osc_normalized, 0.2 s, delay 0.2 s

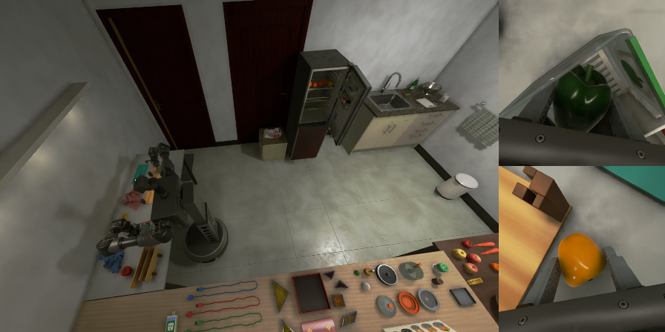R 407 -713 41, 30 23 -93, 60 -80 0, 58. L 494 33 44, 5 -6 -100, -69 -72 0, 65. Base. Camera -473 749 1702, -11 -60 -79, -98 21 -3

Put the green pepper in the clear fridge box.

[0.000, 0.000, 0.000, 0.000, 0.000, 0.000, -0.03, 0.000, 0.000, 0.000, 0.000, 0.000, 0.000, -0.31, 0.000, 0.000, 0.000]
